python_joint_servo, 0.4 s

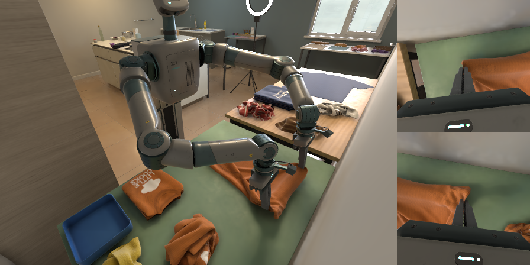R joints 70 27 -80 82 62 -80 54, 732 -157 67, 22 0 -98, 1 -100 0, 4. L joints 83 24 -102 74 79 -67 54, 754 149 67, 19 0 -98, 0 -100 0, 3. Torso joints 718. Base. Camera 852 -616 699, -59 57 -57, 72 70 -4
right.servo_j([1.225, 0.477, -1.397, 1.426, 1.086, -1.402, 0.940])
right.gripper.move(0.004)
left.servo_j([1.451, 0.410, -1.781, 1.285, 1.376, -1.172, 0.948])
left.gripper.move(0.003)
torso.move(0.718)
base.move(0.000, 0.000, 0.000)

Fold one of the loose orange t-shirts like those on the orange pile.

right.servo_j([1.196, 0.446, -1.409, 1.347, 1.034, -1.343, 0.921])
right.gripper.move(0.000)
left.servo_j([1.407, 0.372, -1.785, 1.206, 1.332, -1.122, 0.933])
left.gripper.move(0.000)
